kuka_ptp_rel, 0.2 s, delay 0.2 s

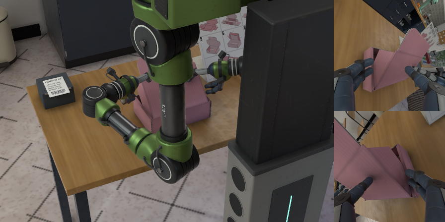R joints 5 -19 113 78 -64 77, 478 -94 927, 57 43 -70, -15 -79 -60, 73, tips 0 -45 145, 12 42 147, -12 48 146. L joints 19 -10 109 89 -91 68, 488 133 976, 54 -62 -56, -17 -74 65, 68, tips 0 43 145, 12 -42 146, -12 -42 147. Torso joints 676. Base. Camera -866 661 2009, 71 -33 -62, -43 -90 -1

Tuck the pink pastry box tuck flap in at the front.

R: PTP_REL {A1 -0.37, A2 0.00, A3 1.06, A4 -2.55, A5 -0.15, A6 2.32}
R: GRIP(111.8)
R: SET_thumb({thumb_x 0.0, thumb_y 1.4, thumb_z 1.2})
R: SET_middle({middle_x 0.0, middle_y -1.8, middle_z 0.1})
L: PTP_REL {A1 -9.38, A2 6.67, A3 2.42, A4 -10.97, A5 -4.05, A6 10.13}
L: GRIP(68.0)
